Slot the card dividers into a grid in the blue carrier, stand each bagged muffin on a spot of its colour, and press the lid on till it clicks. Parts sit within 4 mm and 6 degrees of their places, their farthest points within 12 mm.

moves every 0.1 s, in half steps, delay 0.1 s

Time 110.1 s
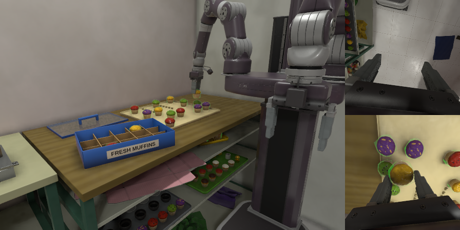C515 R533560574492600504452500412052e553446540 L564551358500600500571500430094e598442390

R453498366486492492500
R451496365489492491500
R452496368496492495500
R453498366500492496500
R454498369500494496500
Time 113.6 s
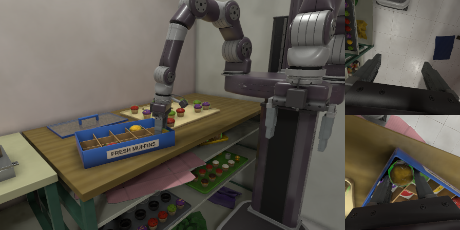C515 R484578447490599503474500403052e519460462 L564551357500600501571500430094e599441390

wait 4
R503498502
hold
hold
hold
R502498501500500500504
hold
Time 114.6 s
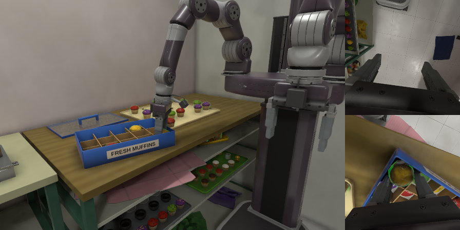C515 R485578447490599503474500403052e519460462 L564551357500600501571500430094e599441390

hold
hold
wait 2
R502478501
R501456503
R504438512
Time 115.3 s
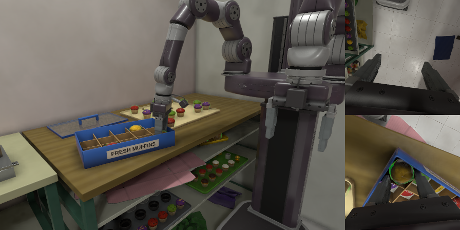C515 R484577447490599503474500403056e519459463 L564551357500600501571500430094e599441390

R513436529
R526454565502500497500
R539478601504502490500
R545494621503502488500
R549500626504500486500
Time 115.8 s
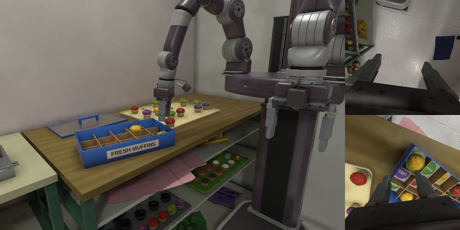C515 R489565460492600503474501404056e525447472 L565551357500600501571500430094e599441390

R551502627502500489500
R549502626500500493500
R548500628498500496500
R548500628497500498500
R550502629496500500500
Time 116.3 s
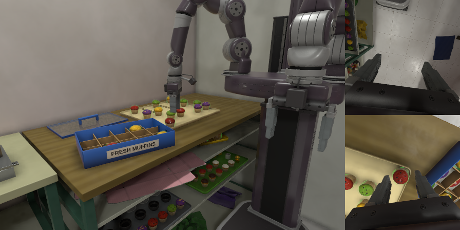C515 R502565493500600502474502403056e526443492 L564551357500600501571500430094e599442390

R548502628
R548502628
R549502626502500501500
R548502628498500503500
R548502628497500505500
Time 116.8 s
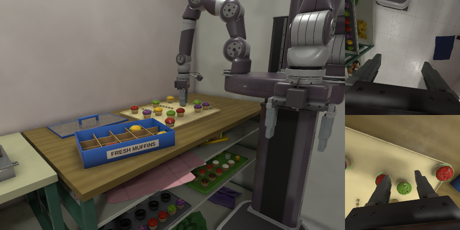C515 R514566526499600498474498403056e532443516 L564551358500600501571500430094e598442389

R548502628499500506500
R550504629501500505500
R548504628504502505500
R547504627509502505500
R544502623511502505500
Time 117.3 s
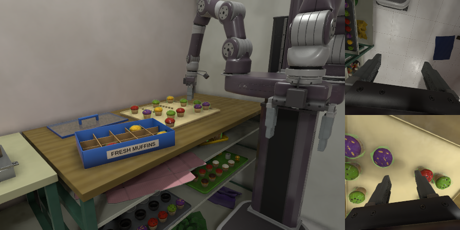C515 R526567559493600496474494404056e545447536 L564551358500600501571500430094e598442389

R542502612511500505500
R538502596508500502500
R530502577
R523500558
R515500540
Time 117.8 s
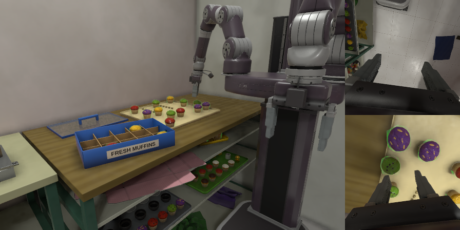C515 R535567586490599501474499403056e553453548 L564551358500600501571500430094e598442390

R511500521
R505500508
hold
R501498498
R501500498502500501504
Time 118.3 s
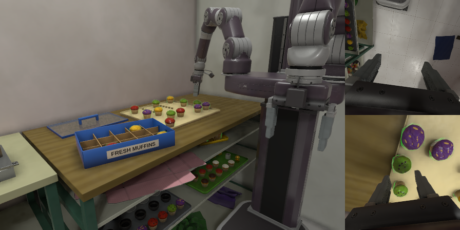C515 R538568592490599502474499404056e555455551 L564551358500600500571500430094e598442390

R501512498
R502526497
R500540496
R499544497
R499540497
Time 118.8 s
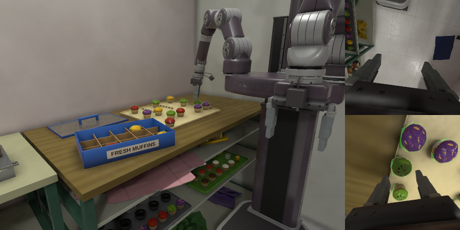C515 R537573591490599503474500403060e554459552 L564551358500600501571500430094e598442390

R501532498
R502516497
hold
R502498501
hold
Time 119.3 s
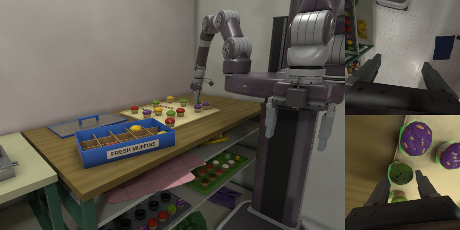C515 R537580591490599503474500403060e553464555 L564551358500600500571500430094e598442390

R500498500500500500497
hold
R501498498500500500497
hold
R503498499500500500497
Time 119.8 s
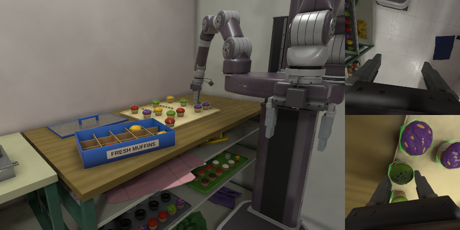C515 R537580591490599502474500404053e553464555 L564551358500600500571500430094e598442390

hold
hold
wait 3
R502498497
hold
hold
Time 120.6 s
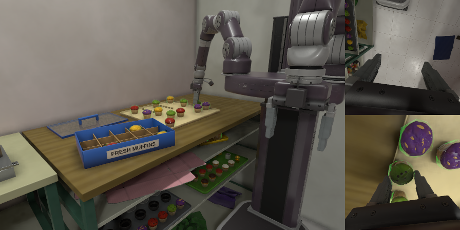C515 R537580591490599502474500404052e553464555 L564551358500600500571500430094e598442390

R501498498
hold
R501494498
R501476498
R501454498
R501432498
R497420493500498500500
R480430464500486500500
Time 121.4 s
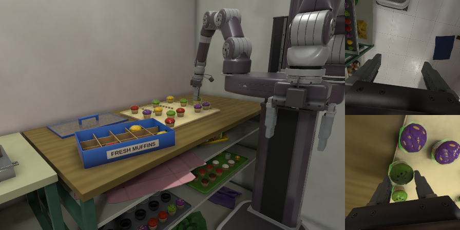C515 R537572591490599503474500404052e554458552 L564551358500600500571500430094e599442390

R461448429500474500500
R446472401498464499500
R436488386498456499500
R434498382499454502500
R434500378497454501500
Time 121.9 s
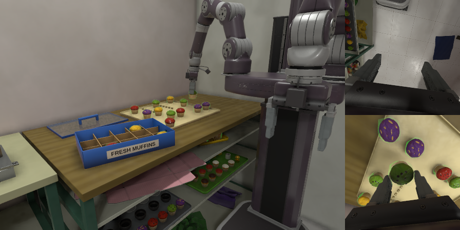C515 R526561572490600501498501400052e549446538 L564551358500600500571500430094e598442390

R434498378496454500500
R434498378495452497500
R434498378495452497500
R434498378496452500500
R434498378497454501500
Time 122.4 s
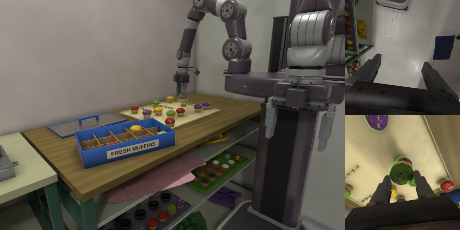C515 R508561541493600495539498408052e537443522 L564551358500600500571500430094e598442390

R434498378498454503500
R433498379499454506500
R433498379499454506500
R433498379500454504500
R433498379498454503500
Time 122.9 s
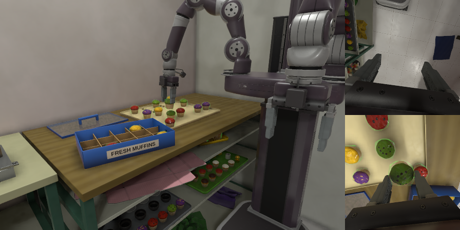C515 R490561510494600493573500432052e527443505 L564551358500600500571500430094e598442390

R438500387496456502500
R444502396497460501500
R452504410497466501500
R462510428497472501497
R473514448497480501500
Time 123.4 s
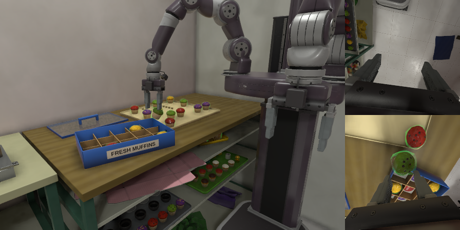C515 R474561482497600491593500463050e517449490 L564551357500600500571500430094e599441390

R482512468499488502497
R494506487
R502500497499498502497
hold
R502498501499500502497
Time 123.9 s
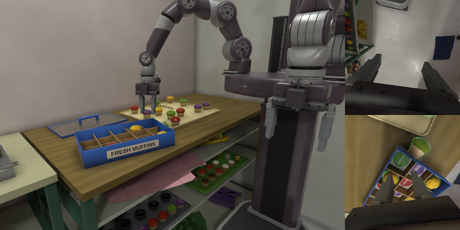C515 R470564474498600491596500473042e514453486 L564551358500600501571500430094e599441390

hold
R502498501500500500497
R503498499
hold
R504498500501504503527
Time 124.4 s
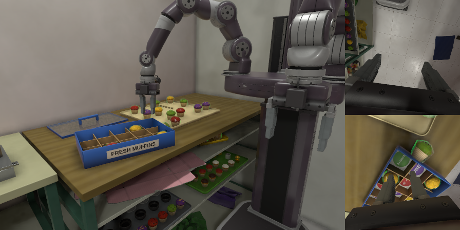C515 R470564474497599490596500473036e514453486 L564551358500600501571500430094e599441390

R511502505504512509500
R520506505505522515500
R527508505503530514500
R532510505503536511500
R534512506499538509500
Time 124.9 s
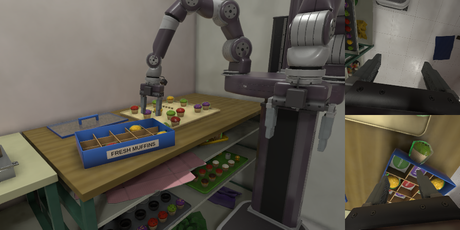C515 R473565475488599494591509459063e517451485 L564551358500600501571500430094e599441390

R532512505495538509500
R534512506493538507500
R534512506492538509500
R534512506490536508500e526508504 Le498500499
R535514507489536507500e548522510 Le497500498
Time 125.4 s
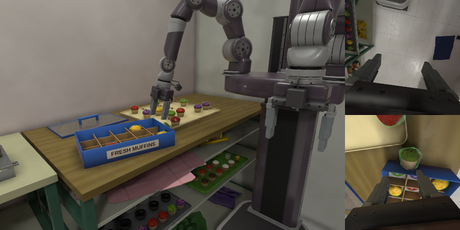C515 R481569476478597496570513430063e521450484 L564551358500600501571500430094e599441390

R534520506489534507500e563534512 Le497500498
R529530506490530505500
R520548505493518503500
R512558503
R506552501
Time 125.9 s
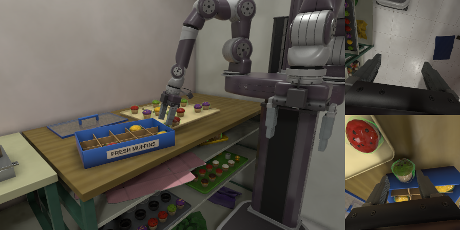C515 R488577478471596494548509413063e533459486 L565551357500600501571500430094e598441389

R504536500500500500500
R503516502
hold
R502498501
hold
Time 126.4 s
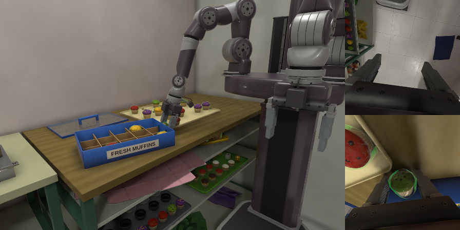C515 R489585478471596494547509412063e534468487 L564551357500600501571500430094e598441389

R503498499500500500497
hold
R502498501500500500497
hold
R502498501500500500497
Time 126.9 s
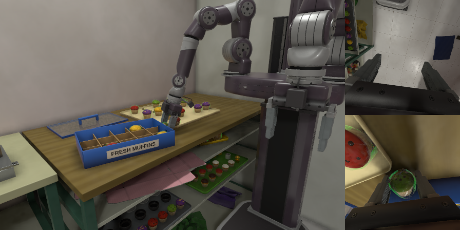C515 R489585478471596494547509412057e534468486 L564551357500600501571500430094e598441389

hold
R502500501500500500497
hold
R502500501500500500497
hold
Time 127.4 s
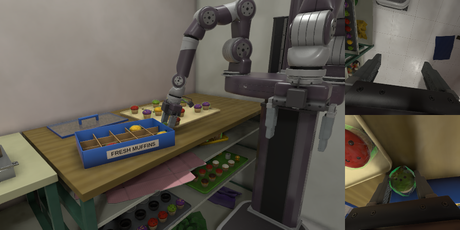C515 R489585478472596494547509412052e534468486 L564551357500600501571500430094e598441389

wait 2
R508480502499498497500
R516464505501494494500
R521464504504486482500
R525478501510478469500e414450483 Le502500501
R524488498514472462500e411466476 Le502502501
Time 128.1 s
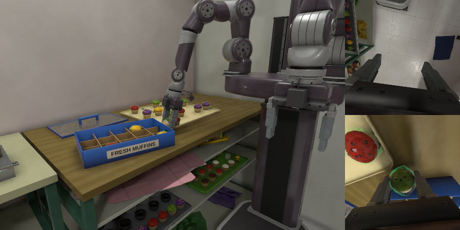C515 R492580478481598495554506416052e532461486 L565551358500600501571500430094e598441389

R527492498515470460500e440486475 Le501502503
R528490501518470462500e469502474
R527488502523468467500e481512470
R524490503525464471500e485518463
R518492502527462474500e486522458
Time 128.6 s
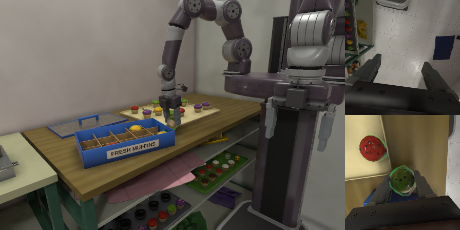C515 R498577478513598511576497435052e518457480 L564551358500600501571500430094e599441390

R513496501529460480500e490524454
R512498503528460484500e495524450
R512500503529458487500
R511500502530458490500
R508500502529458494500
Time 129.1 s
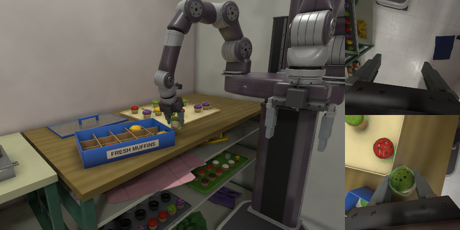C515 R501577479519588543594496466052e516463468 L564551357500600500571500430094e599441390

R508500502530458497500
R510500504531458500500
R508500502531456500500
R508498502531458503500
R508498502530458504500e524532445 Le500502500
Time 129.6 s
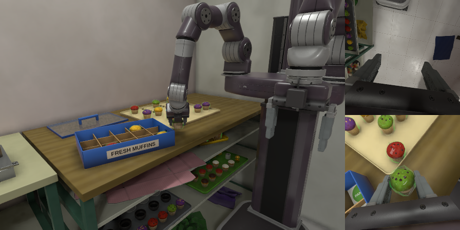C515 R503577479498572570600499504052e521470454 L564551357500600501571500430094e599441390

R508500502526460507500e512528435 Le500504500
R505504503524466507500e501528426 Le500506500
R505514503517476506500
R503524502510486504500
R503518502
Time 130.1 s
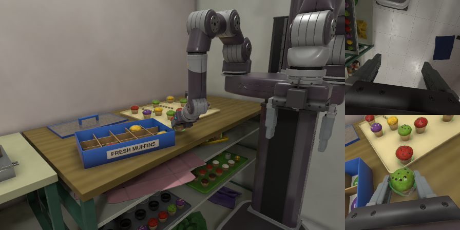C515 R504580479473555579594500533052e524479439 L564551357500600501571500430094e599442390

hold
hold
hold
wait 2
R501498503
R500498504
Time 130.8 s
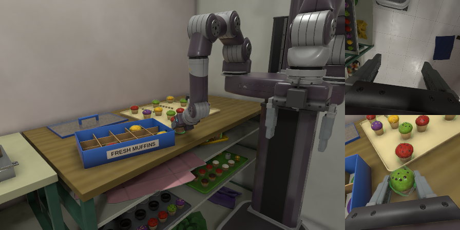C515 R504581479471554579594500534052e525482438 L564551357500600501571500430094e599442390

hold
hold
hold
R502500501e492502490 Le500502500
R502504501e494506487
R502506501e497506493
